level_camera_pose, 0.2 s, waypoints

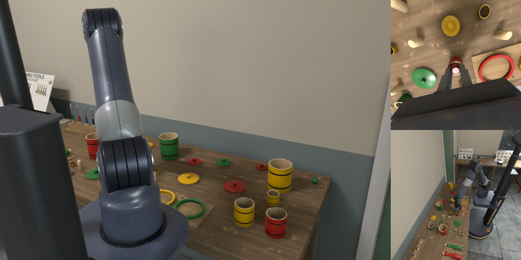R -297 581 1063, 0 100 0, 86 0 -52, 22. Base. Camera 1432, -1 38 92, 100 4 0
R426645516500600500586500448022 B500500500

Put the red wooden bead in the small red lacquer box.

R426646516500600500586500448012
